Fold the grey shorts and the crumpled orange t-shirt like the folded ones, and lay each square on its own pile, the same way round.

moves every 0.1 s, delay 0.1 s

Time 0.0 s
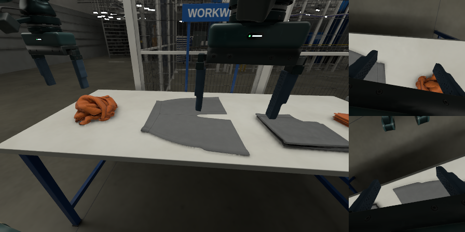C529 R529530303500600500403500526110e589489260 L427530346500600500403500526110e400495279 E514529

hold
E490502
E466507
E433515
E401522
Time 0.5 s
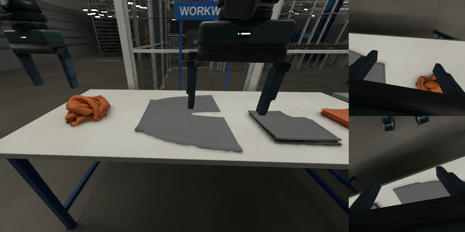C530 R523530305500600500402500518110e586489266 L418529340500600501402500518110e396495271 E510530

E379527
E372528
E382526
E406520
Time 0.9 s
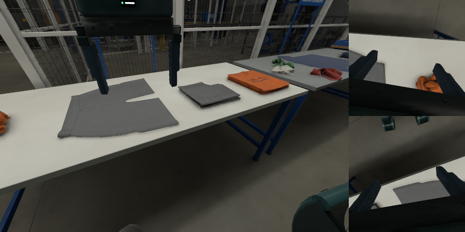C537 R482527306500600500405500468110e556486303 L373527285500600501405500468110e388492214 E480537

E441513
hold
hold
hold
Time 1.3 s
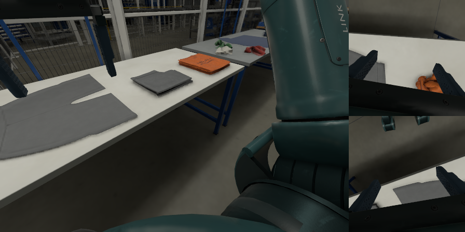C540 R463526299500600500417500444110e535485315 L363526250500600501417500444110e396491185 E465540

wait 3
E502500
E516508
E544522
E578539
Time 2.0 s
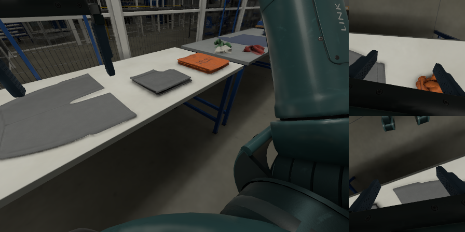C541 R463526299500600500416500445110e536485315 L363525251500600501416500445110e395491186 E466540

E606553
E621560
E618559
E597549
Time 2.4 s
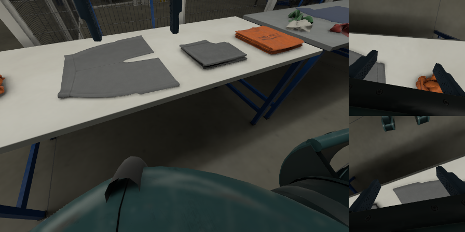C550 R488522310500600500403500475110e562481301 L378522296500600501403500475110e387487224 E485550

E563532
hold
hold
hold
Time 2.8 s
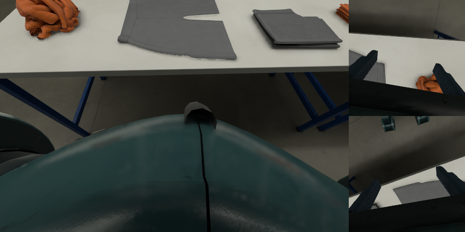C562 R521519311500600500401500515110e585477275 L415518343500600501401500515110e395483273 E508562

hold
hold
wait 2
B507500505
B521499516
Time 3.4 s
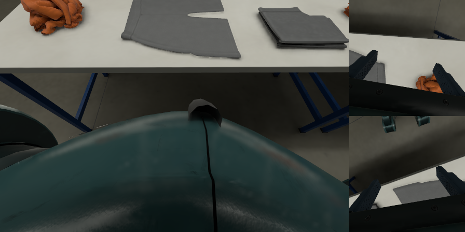C562 R522518311500600500401500516110e586477273 L416518344500600501401500517110e395483275 E509562

B536499529
B547499537
B551499540
B548499538
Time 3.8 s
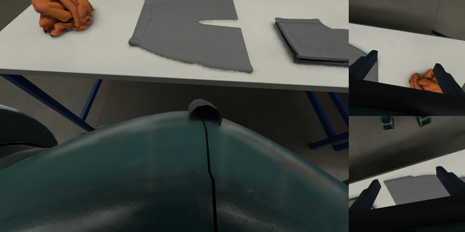C562 R522518311500600500401500517110e586477274 L416518344500600501401500517110e395483275 E509562

B538499530
B524499519
hold
hold
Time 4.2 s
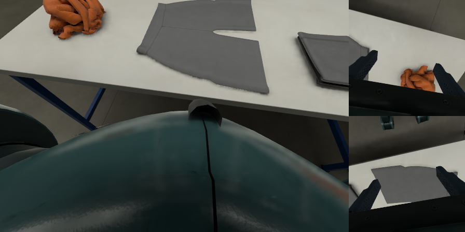C562 R522519311500600499401500517110e586477272 L416518344501600500401500517110e395483274 E509562

hold
hold
hold
hold
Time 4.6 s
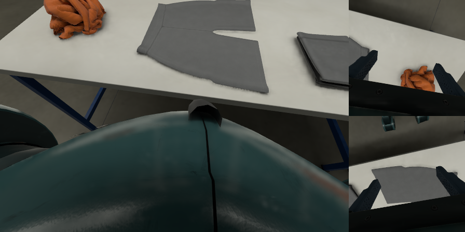C562 R522518311500600500401500516110e586477273 L416518344500600500401500517110e395483275 E509562

hold
R500497500 L500498500
R500491500e500491500 L500491500e500491500
R500484500e500483500 L500483500e500483500
R500479500e500479500 L500478500e500479500
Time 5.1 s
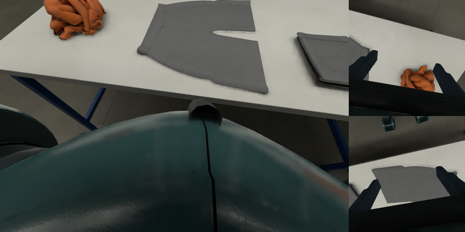C562 R522518311500600500401500516110e586477273 L416517344500600500401500517110e396483275 E509562

R500474500e499478500 L500475500e502478500
R500476500e499479500 L500477500e501478500
R500479499e500480500 L500479500e500479500
R500481500e500480500 L500481500e500480500
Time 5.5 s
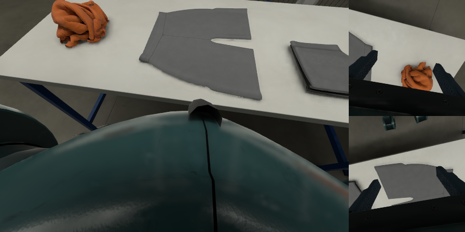C562 R522516311500600500401500516110e585477273 L416516344500600501401500517110e396483275 E509562

R500480500e500480500 L500480500e500480500
R500481500e500480500 L500480500e500481500
R500482500e500480500 L500481500e499481500
R500482500e500480500 L500482500e499480500
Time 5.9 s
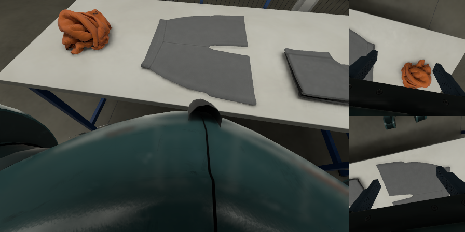C562 R522517311500600500401500517110e585477273 L416516344500600501401500517110e396483275 E509562

R500485500e501481501 L500486500e498482499
R500492500e502488501 L500492500e498488499
hold
hold
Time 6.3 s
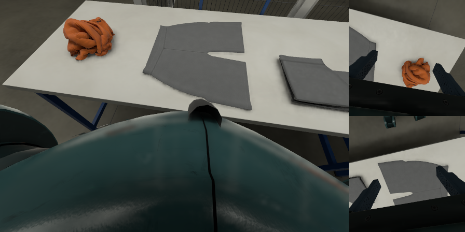C562 R522519311500600500401500516110e586477274 L416518344500600501401500517110e395483275 E509562

hold
hold
R500499500
E495490
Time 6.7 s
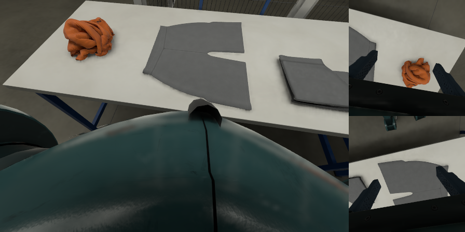C562 R522519311500600500401500517110e586477274 L416518344500600501401500517110e395483275 E509562

E483468
E471444
E465434
E472446
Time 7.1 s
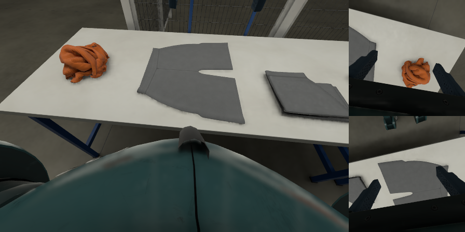C554 R516521310500600500400500509110e583480278 L408521335500600501400500509110e392486264 E504553

hold
hold
hold
hold
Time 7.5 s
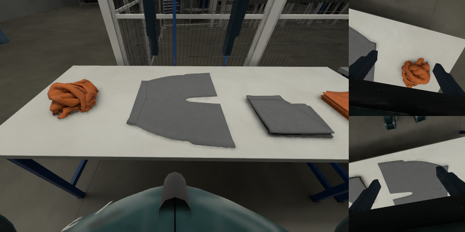C545 R510524309500600500400500502110e579483282 L400524326500600501400500502110e390489254 E500545

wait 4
L498501500501501499500
L495502500502503498500
L492504499504505498500e493505492
L489507499505506497500e491506488
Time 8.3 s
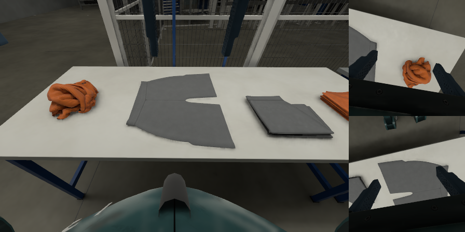C545 R510524309500600500400500501110e579483282 L399524326502600502400502504110e389490253 E500545

L487509500507508496500e489509487
L486511501509510495500e486513485
L485514501510513495500e484517483
L486517502512515494500e483521483
